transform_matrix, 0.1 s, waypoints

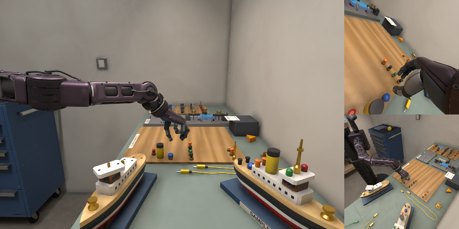R 503 -609 89, 6 -1 -100, 76 -64 5, 27, tips 12 19 104, 20 59 105, 5 59 106, -9 34 55, -18 33 50. Base. Camera -50 -1012 357, 77 59 -26, 60 -80 -1
matrix: 0.642 0.764 0.062 0.503 0.766 -0.643 -0.009 -0.609 0.033 0.053 -0.998 0.089; gripper: 0.027; thumb: 0.012 0.019 0.104; index: 0.020 0.059 0.105; middle: 0.005 0.059 0.106; ring: -0.009 0.034 0.055; little: -0.018 0.033 0.050
base: 0.000 0.000 0.000

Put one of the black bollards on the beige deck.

matrix: 0.642 0.764 0.057 0.510 0.766 -0.643 -0.009 -0.610 0.030 0.049 -0.998 0.084; thumb: 0.012 0.018 0.104; index: 0.020 0.059 0.106; middle: 0.005 0.060 0.106; ring: -0.009 0.034 0.054; little: -0.017 0.032 0.049
base: 0.058 -0.016 0.002
